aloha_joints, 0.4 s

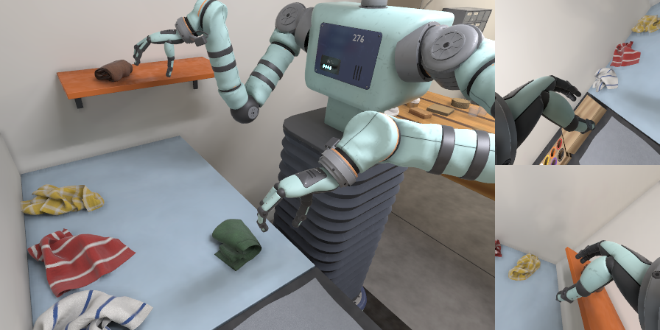R joints 39 -1 11 129 19 -135 56, 473 -297 1202, 31 -20 -93, 80 -48 37, 70, tips 13 -2 104, 18 80 106, 3 81 105. L joints 34 73 -42 127 51 -62 72, 461 241 1066, 24 -7 -97, -94 25 -25, 52, tips 12 -7 105, 18 -71 106, 4 -72 105. Torso joints 365. Base. Camera 729 511 1414, -49 -69 -53, -82 56 3
[0.593, 1.278, -0.728, 2.211, 0.892, -1.087, 1.262, 0.64, 0.012, -0.007, 0.105, 0.018, -0.071, 0.106, 0.004, -0.072, 0.105, 0.678, -0.013, 0.187, 2.249, 0.325, -2.355, 0.977, 0.87, 0.013, -0.002, 0.104, 0.018, 0.080, 0.106, 0.003, 0.081, 0.105, 0.365, 0.000, 0.000, 0.000]

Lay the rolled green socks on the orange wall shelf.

[0.591, 1.277, -0.729, 2.209, 0.889, -1.084, 1.261, 0.65, 0.012, -0.007, 0.105, 0.018, -0.071, 0.106, 0.004, -0.072, 0.105, 0.544, -0.014, -0.092, 2.314, 0.440, -2.427, 1.188, 0.87, 0.013, -0.002, 0.105, 0.018, 0.080, 0.106, 0.003, 0.080, 0.105, 0.366, 0.000, 0.000, 0.000]
